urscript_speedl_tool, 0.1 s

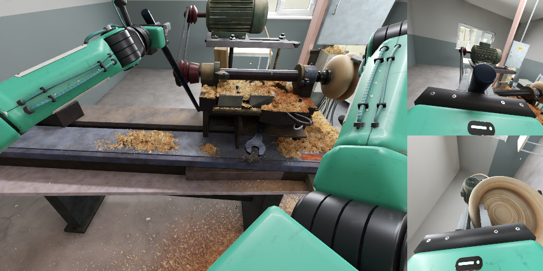R 575 227 731, -52 -18 83, 28 89 36, 21. L -127 98 653, 31 -8 95, 95 -2 -31, 23. Camera 560, 0 63 78, 100 0 0

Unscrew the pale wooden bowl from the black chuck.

speedl(in_tool([0.071, 0.011, 0.093, -1.18, -0.40, 0.96]), a=5) # right
rq_move(157) # right
speedl(in_tool([-0.001, -0.006, -0.001, 0.00, 0.00, 0.00]), a=5) # left
rq_move(255) # left
